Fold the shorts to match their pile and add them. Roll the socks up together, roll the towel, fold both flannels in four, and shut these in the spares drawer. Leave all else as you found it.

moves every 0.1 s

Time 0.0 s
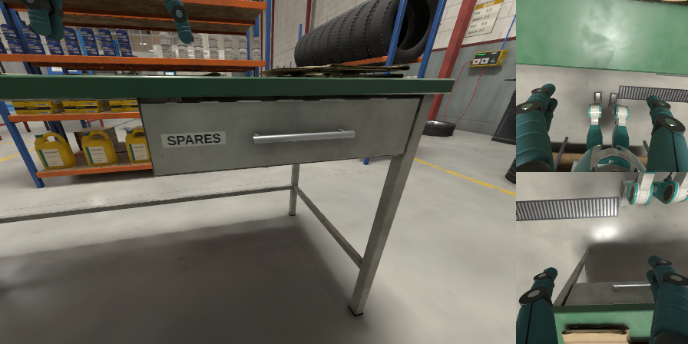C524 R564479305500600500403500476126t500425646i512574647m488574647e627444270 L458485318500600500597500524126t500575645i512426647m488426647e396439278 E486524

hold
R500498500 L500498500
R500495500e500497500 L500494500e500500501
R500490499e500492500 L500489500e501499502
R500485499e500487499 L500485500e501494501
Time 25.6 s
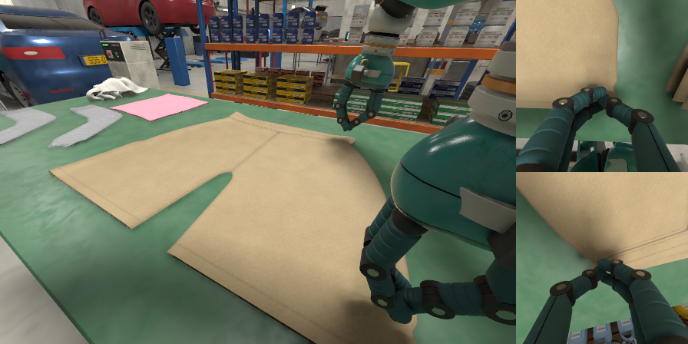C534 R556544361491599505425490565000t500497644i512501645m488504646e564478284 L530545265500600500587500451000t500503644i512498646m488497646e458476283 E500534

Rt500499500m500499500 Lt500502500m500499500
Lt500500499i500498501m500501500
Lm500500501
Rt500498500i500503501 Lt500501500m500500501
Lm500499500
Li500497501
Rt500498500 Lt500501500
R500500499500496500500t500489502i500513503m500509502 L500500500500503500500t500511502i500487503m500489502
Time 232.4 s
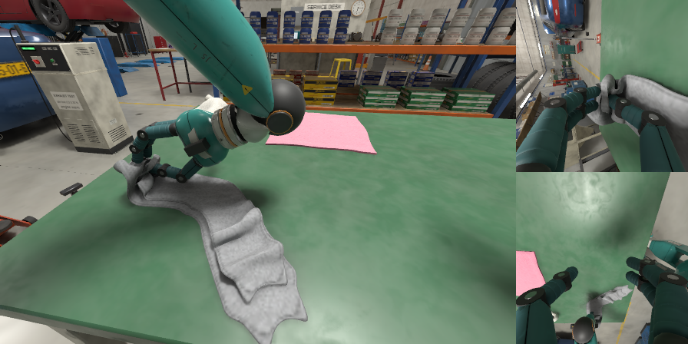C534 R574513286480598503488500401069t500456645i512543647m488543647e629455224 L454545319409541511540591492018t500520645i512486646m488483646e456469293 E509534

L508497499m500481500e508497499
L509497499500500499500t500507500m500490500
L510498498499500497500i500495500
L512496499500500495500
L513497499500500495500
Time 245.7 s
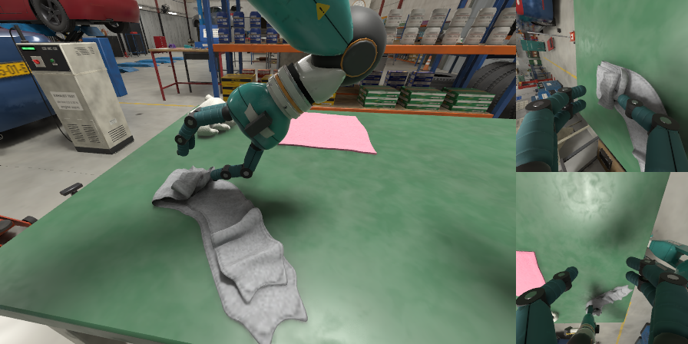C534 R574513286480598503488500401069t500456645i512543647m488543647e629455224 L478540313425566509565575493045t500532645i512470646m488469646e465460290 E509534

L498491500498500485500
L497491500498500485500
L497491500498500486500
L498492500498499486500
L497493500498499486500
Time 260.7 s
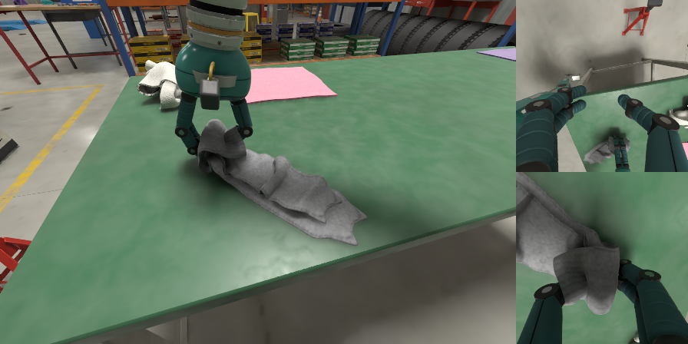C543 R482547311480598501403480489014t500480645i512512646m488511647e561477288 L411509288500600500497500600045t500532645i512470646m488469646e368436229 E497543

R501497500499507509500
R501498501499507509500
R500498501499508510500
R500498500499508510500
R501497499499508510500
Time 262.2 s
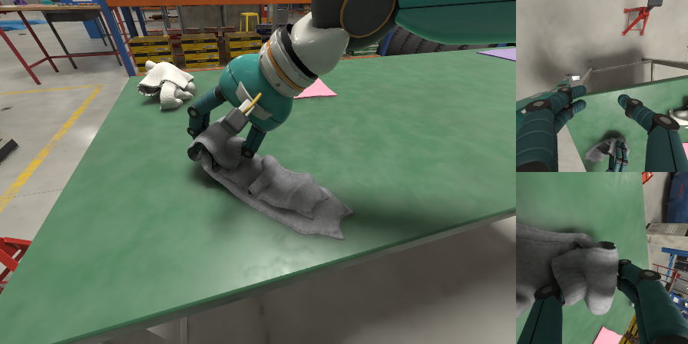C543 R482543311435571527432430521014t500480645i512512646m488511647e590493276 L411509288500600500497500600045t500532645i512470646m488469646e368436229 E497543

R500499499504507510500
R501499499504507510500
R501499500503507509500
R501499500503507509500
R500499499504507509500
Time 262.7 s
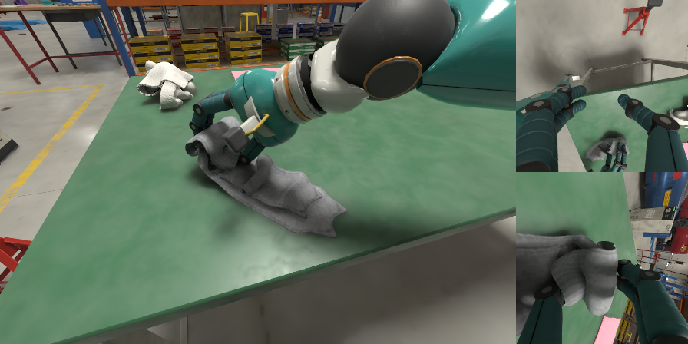C543 R483543311428556541448418523014t500480645i512512646m488511647e595506267 L411509288500600500497500600045t500532645i512470646m488469646e368436229 E497543

R501500499504507509500
R501500499503506508500
R501500499503506508500
R500500499503506508500
R500500499503505507500
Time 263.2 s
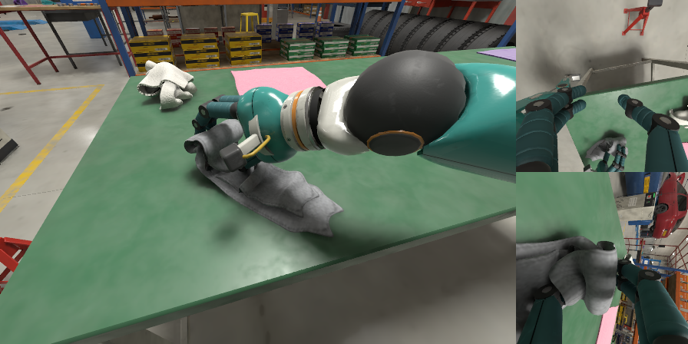C543 R483542311426543552464410523014t500480645i512512646m488511647e595519255 L411509288500600500497500600045t500532645i512470646m488469646e368436229 E497543

R500499499503505507500
R501500499502504506500
R501500500501503503500
R500500501
hold
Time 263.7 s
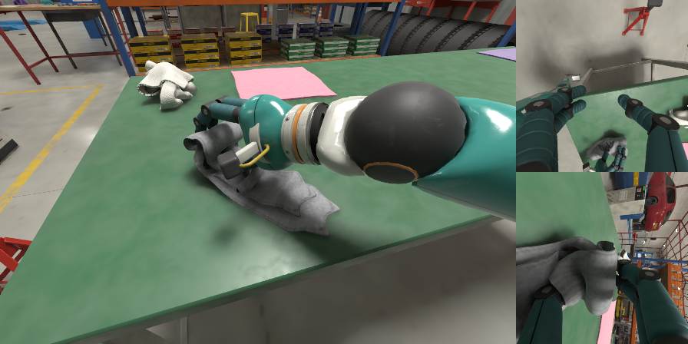C543 R483542311426536557471407522014t500480645i512512646m488511647e594526248 L411509288500600500497500600045t500532645i512470646m488469646e368436229 E497543

hold
hold
R500500500499497497500
R500501500498495494500
R500500501498495493500
R500501501497495493500
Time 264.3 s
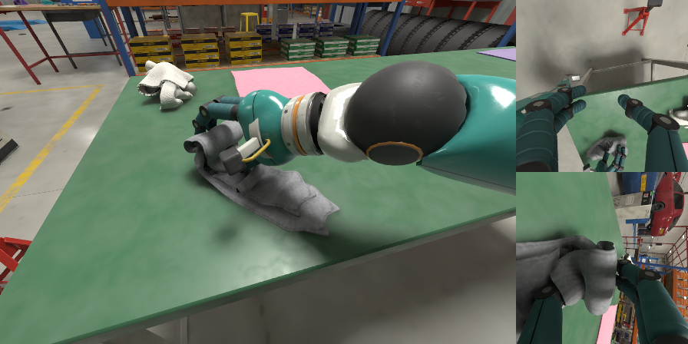C543 R483542311426543552464410523014t500480645i512512646m488511647e595521254 L411509288500600500497500600045t500532645i512470646m488469646e368436229 E497543

R500501501497494492500
R499501501497493491500
R499501501496493491500e499468528
R499501501496493490500
R500501501496493490500
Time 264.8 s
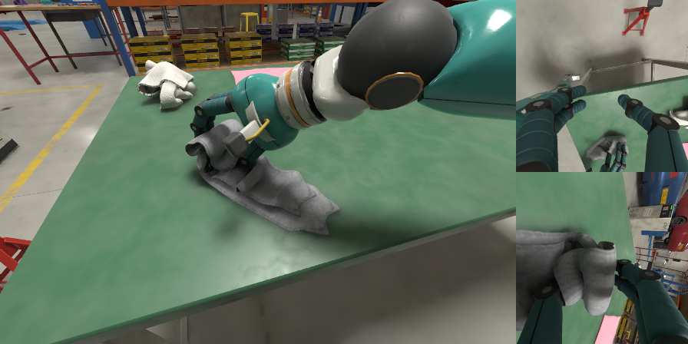C543 R483543311429558540447419523014t500480645i512512646m488511647e595505267 L411509288500600500498500600045t500532645i512470646m488469646e368436229 E497543

R500500501496492490500
R500501501496492490500
R499501501496492489500
R498501501495492489500
R498500501495492489500
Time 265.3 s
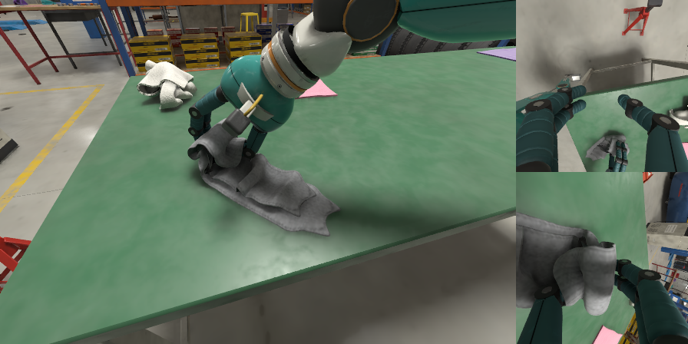C543 R482544312437574525429432520014t500480645i512512646m488511646e590490278 L411509288500600500497500600045t500532645i512470646m488469646e368436229 E497543

R499501501496492489500
R499501501496492489500
R499502500496492489500
R499502500496492489500
R498501500496492488500
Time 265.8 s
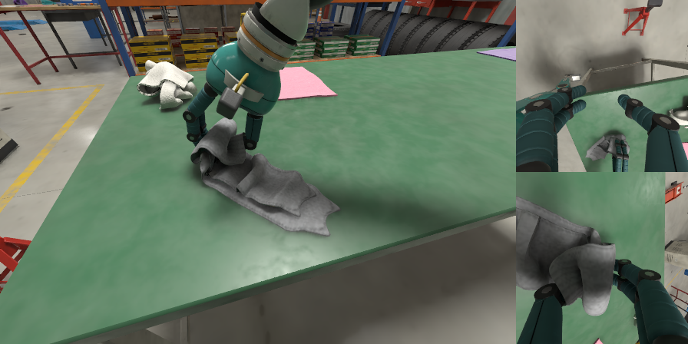C543 R482545311451587509414450512014t500480645i512512646m488511646e580481284 L411509288500600500497500600045t500532645i512470646m488469646e368436229 E497543

R498501501497492488500
R498501501499492488500
R498501500501492489500
R498501500502492489500
R498502500502492489500
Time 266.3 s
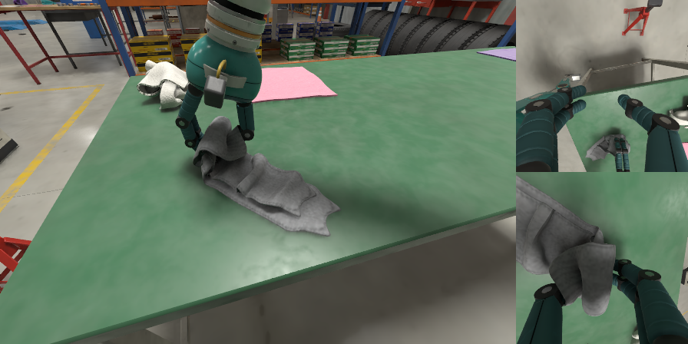C543 R481546311470595502405470499014t500480645i512512646m488511646e568476288 L411509288500600500497500600045t500532645i512470646m488469646e368436229 E497543

R498502500501492489500
R498502499501493489500
R498502499501493489500
R498501500501493490500
R498502499502493491500
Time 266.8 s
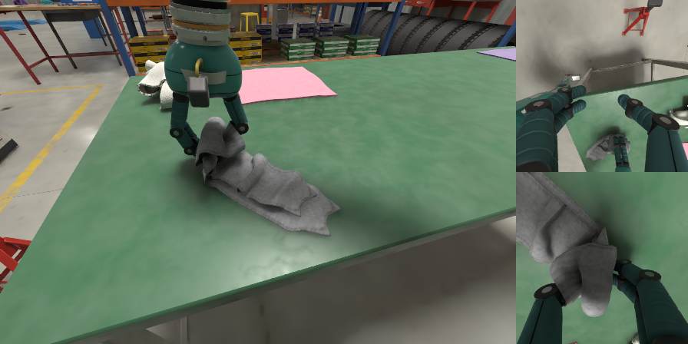C543 R481547311490599501402490485014t500480645i512512646m488511646e555473289 L411509288500600500497500600045t500532645i512470646m488469646e368436229 E497543

R498502499502493491500
R498501500501494491500
R498501500501495491500
R498502499501495492500
R498502499501495494500
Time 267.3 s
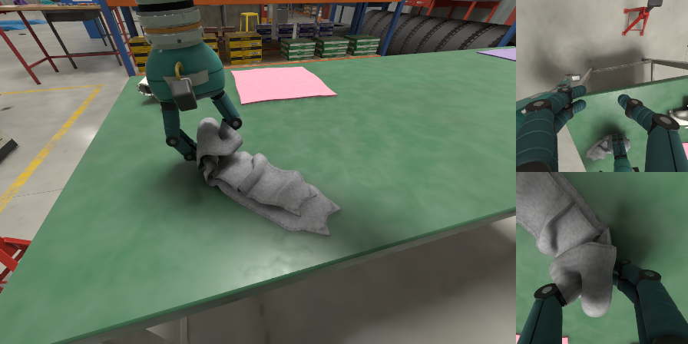C543 R480548311506600503404507474014t500480645i512512646m488511646e545471288 L411509288500600500497500600045t500532645i512470646m488469646e368436229 E497543

R499501500501497496500
R500500500
hold
hold
hold
R499500500499500501500t500500501i500501500m500501500
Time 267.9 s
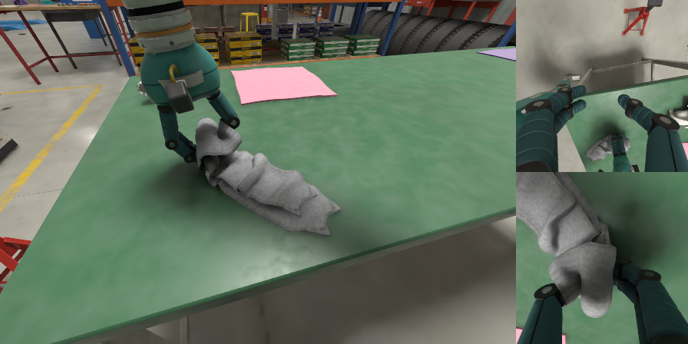C543 R480548311510599503405510471014t500480645i512512646m488511646e542471287 L411509288500600500497500600045t500532645i512470646m488469646e368436229 E497543

R498501499t500491502i500512502m500512502
R497501499t500476502i500529502m500530502
R497500499500500501500t500468500i500536501m500536501
R498500500t500474499i500527500m500527500
R498500500t500485498i500519498m500519498e498497500
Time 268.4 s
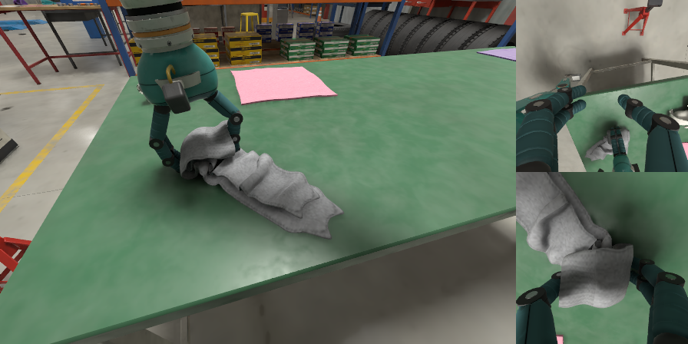C543 R478548310508600503405508471079t500450646i512546648m488545648e542472287 L411509288500600500497500600045t500532645i512470646m488469646e368436229 E497543

R497500499500500501500m500510498
R497500499
R498500499499500501500
R498500499
R498500499
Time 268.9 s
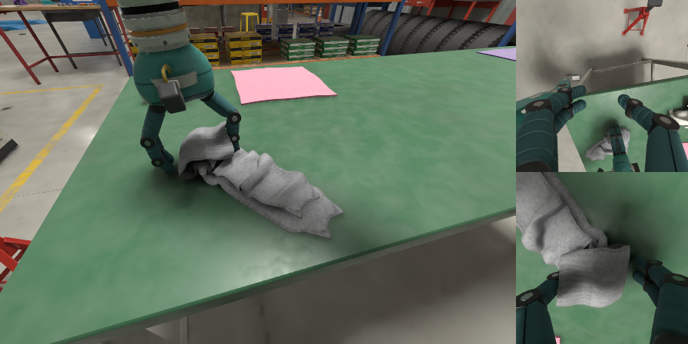C543 R477548310507600502405507471090t500446645i512553647m488553647e541471287 L411509288500600500497500600045t500532645i512470646m488469646e368436229 E497543

R497500499500500501500
hold
R498501500500500501500
R498501499
R498500499
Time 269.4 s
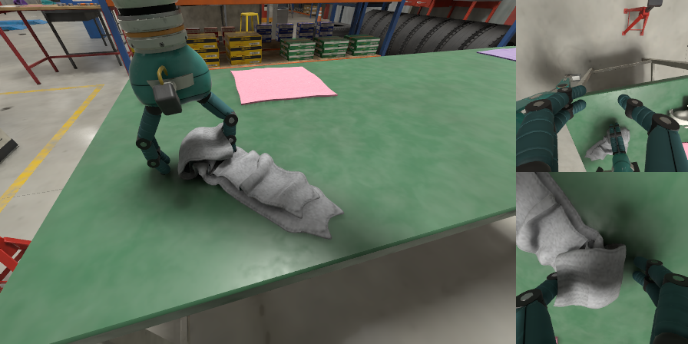C543 R476548309505600502404505471090t500446645i512553647m488553647e541472287 L411509288500600500497500600045t500532645i512470646m488469646e368436229 E497543

R497500499500500501500
hold
R498500499499500501500
R497500499
hold
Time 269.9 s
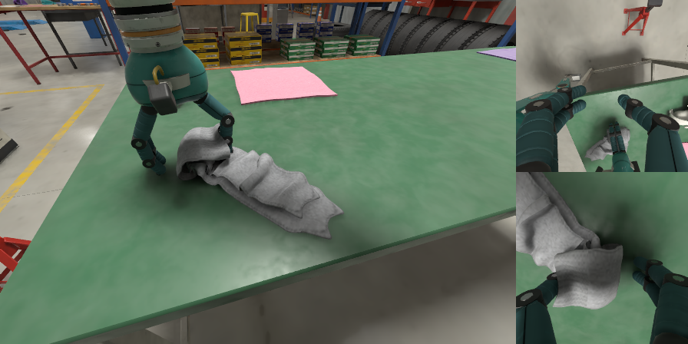C543 R474548309504600501404504471090t500446645i512553647m488553647e541472287 L411509288500600500497500600045t500532645i512470646m488469646e368436229 E497543

R498500500500500501500
hold
hold
hold
R500495500
R500490499
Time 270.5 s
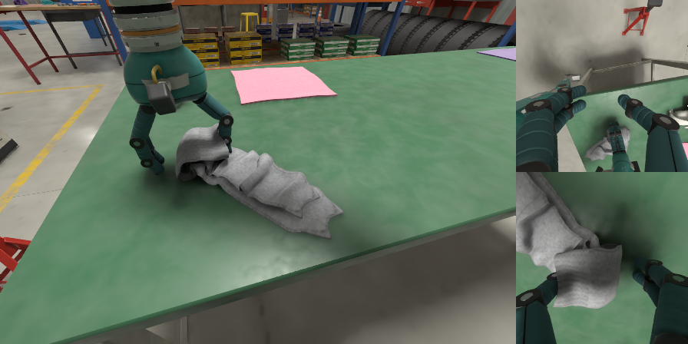C543 R474547309503600501404503471090t500446645i512553647m488553647e541472287 L411509288500600500497500600045t500532645i512470646m488469646e368436229 E497543

R500487500
R500487500
R500486500
R500485500
R500484500
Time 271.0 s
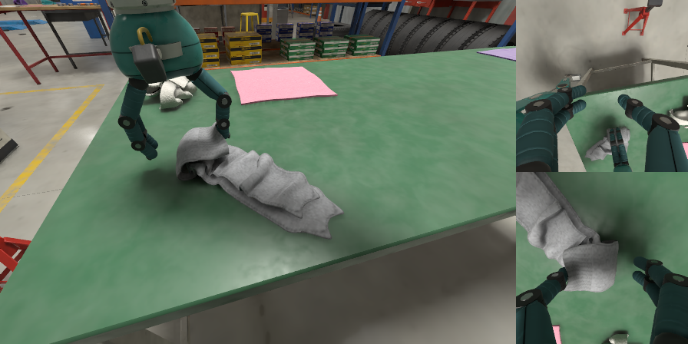C543 R474540309503600501404503471090t500446645i512553647m488553647e542468287 L411509288500600500497500600045t500532645i512470646m488469646e368436229 E497543

R500484500
R500484500
R500484500e500488500
R500485500
R500487500
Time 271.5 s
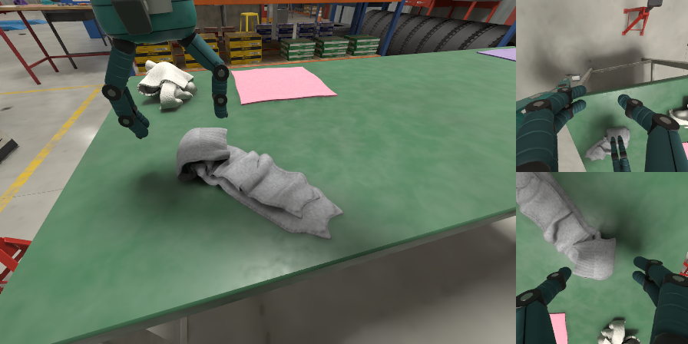C543 R474531309503600501404503471090t500446645i512553647m488553647e543462288 L411509288500600500497500600045t500532645i512470646m488469646e368436229 E497543

R500488500
R500489501
R500494500
hold
hold
hold
